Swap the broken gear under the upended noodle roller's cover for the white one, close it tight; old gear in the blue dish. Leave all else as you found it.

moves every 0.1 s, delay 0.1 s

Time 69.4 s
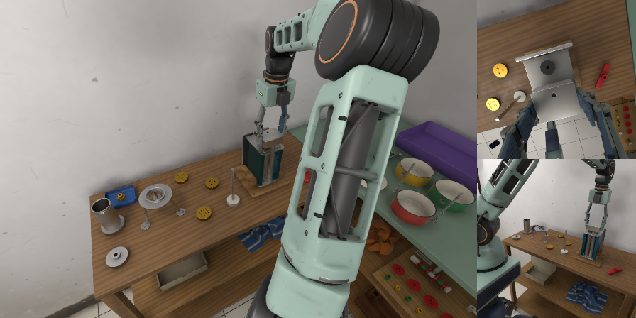C542 R528611398500600500589500545071e537519314

hold
R499500499
R500501499
R500503500
R500504500
R500504500
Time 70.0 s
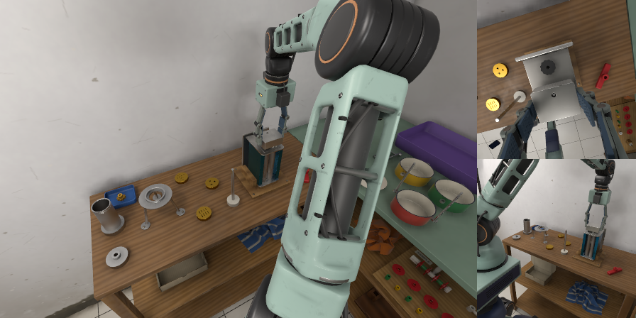C542 R527612398500600500589500545071e537519314

R500504500
R500504500
R500504500
R500504500
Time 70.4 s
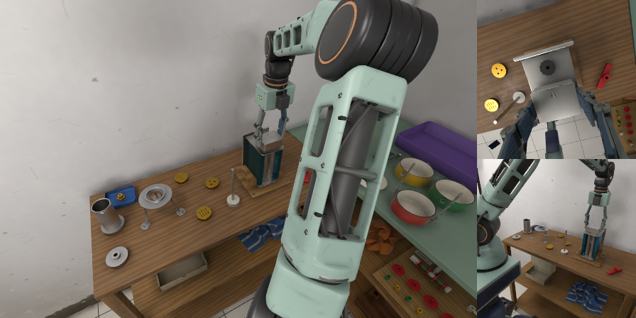C542 R527613398500600499589500545071e538519314

R500504500
R500504500
R500504500
hold
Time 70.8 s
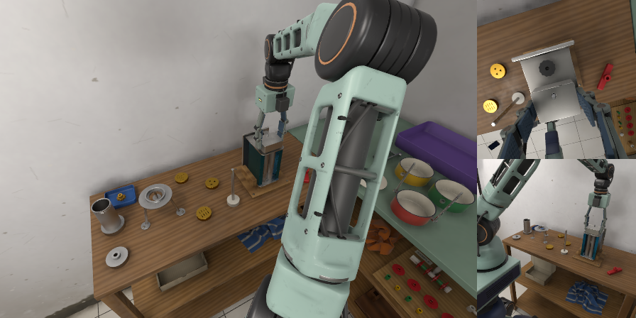C542 R527615398500600500589500545071e538520315

hold
R500501500500500500517
hold
hold
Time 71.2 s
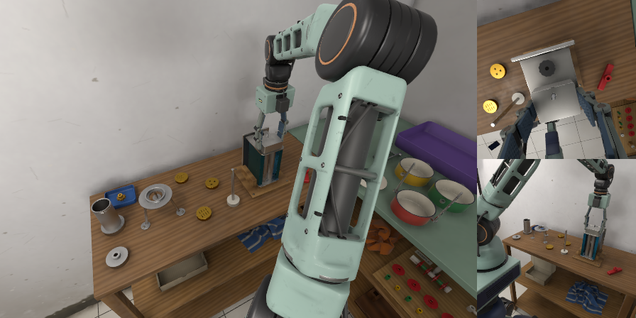C542 R527616398500600500589501545074e538520315

hold
hold
hold
R497500505
R493500512
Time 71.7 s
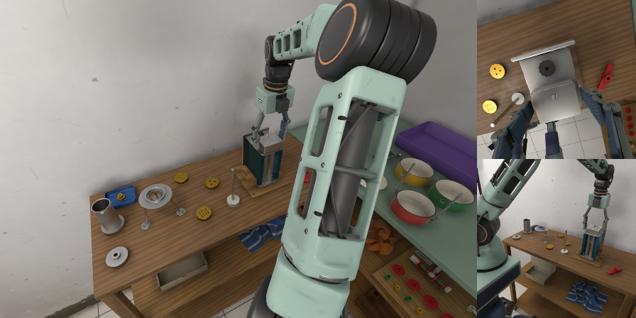C542 R527616398500600500589500545088e538520315

R488502522
R486503528
R488502525
R492501517
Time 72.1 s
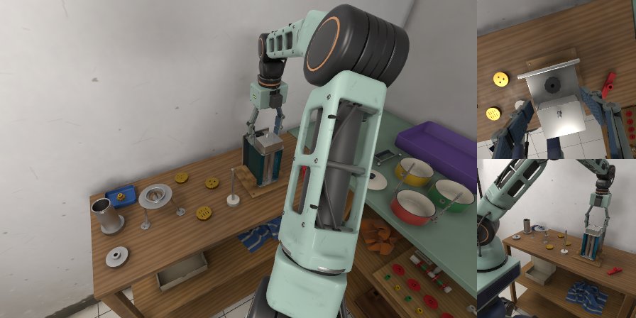C542 R523616406500600499589501545088e536525322

R496500507e501506505
hold
hold
R499500500501500500460
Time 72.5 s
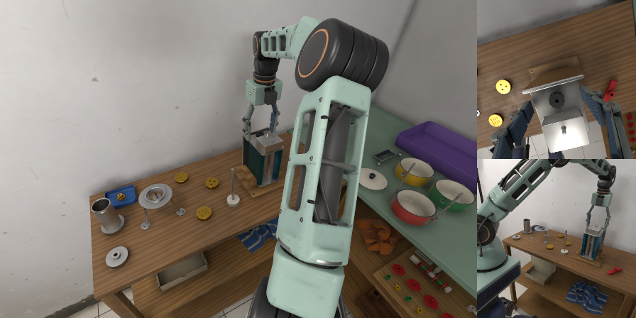C542 R521616411500600500589500545088e536529326

R499500500500500500460
R500500500500500500460
R500500501500500500460
R500500500500500500460
